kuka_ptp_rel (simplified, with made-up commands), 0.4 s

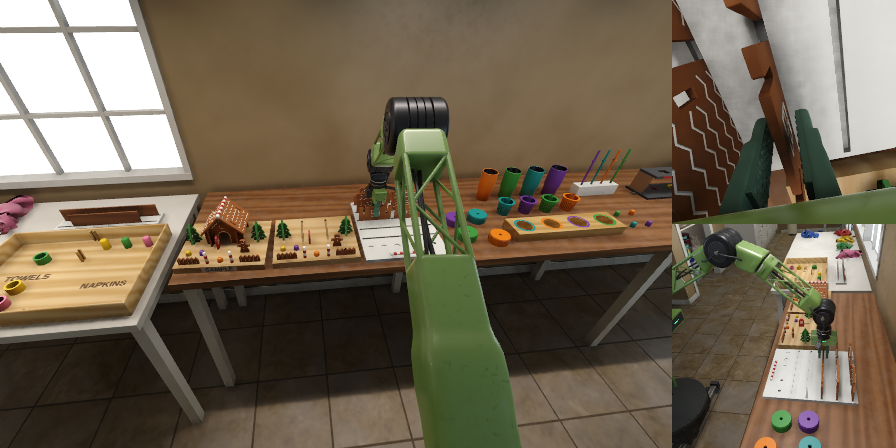R joints 5 58 71 0 51 84, 1050 -88 26, 0 0 -100, -100 -1 0, 22. Torso joints 615. Base. Camera 27 185 757, 80 -9 -60, -11 -99 0

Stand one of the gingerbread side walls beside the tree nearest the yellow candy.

PTP_REL {A1 0.00, A2 0.04, A3 -0.03, A4 0.00, A5 0.01, A6 0.50}
GRIP(1.0)
